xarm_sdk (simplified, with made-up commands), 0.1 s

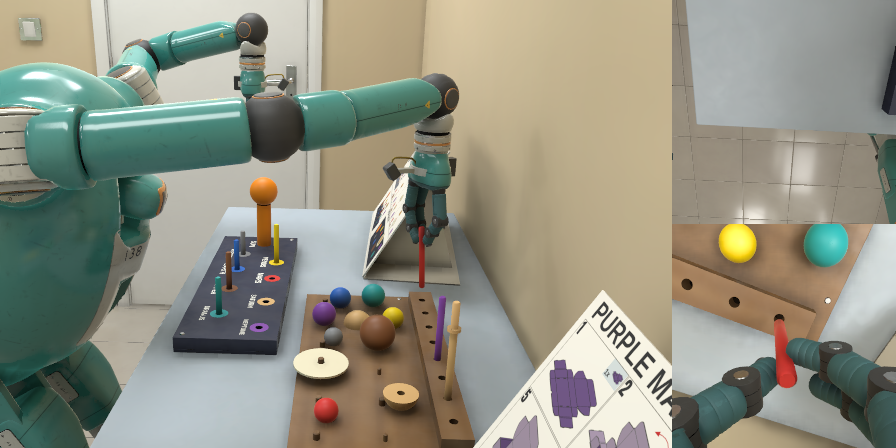R 634 -1 139, 0 0 -100, -41 91 0, 8, tips 0 -10 145, 12 9 147, -12 22 147. L 283 460 216, 0 0 -100, 0 -100 0, 126, tips 0 75 145, 12 -74 147, -12 -74 147. Base. Camera 482 -1042 508, 0 95 -32, 100 1 3
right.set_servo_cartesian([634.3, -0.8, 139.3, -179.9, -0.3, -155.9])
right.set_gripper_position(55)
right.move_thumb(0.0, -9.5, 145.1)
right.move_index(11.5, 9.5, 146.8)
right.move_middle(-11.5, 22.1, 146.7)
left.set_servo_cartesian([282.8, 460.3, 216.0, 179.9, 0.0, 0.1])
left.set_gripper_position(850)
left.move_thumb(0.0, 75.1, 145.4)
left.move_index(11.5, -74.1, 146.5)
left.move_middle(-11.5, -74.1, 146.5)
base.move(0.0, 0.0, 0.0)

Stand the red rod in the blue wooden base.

right.set_servo_cartesian([599.7, 8.7, 150.3, -179.9, -0.3, -156.9])
right.set_gripper_position(0)
right.move_thumb(0.0, -3.4, 142.3)
right.move_index(11.5, 1.0, 143.2)
right.move_middle(-11.5, 22.6, 146.8)
left.set_servo_cartesian([282.9, 459.9, 216.0, 180.0, 0.0, 0.1])
